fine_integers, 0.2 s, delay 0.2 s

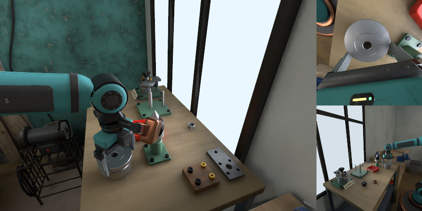R 442 248 46, 0 0 -100, 43 90 0, 110. Camera 602 -98 437, -9 87 -49, 100 9 -1
44210,24788,4627,6895,30633,-30,11000

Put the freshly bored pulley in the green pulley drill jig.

42316,25640,4399,6908,30629,-14,11000
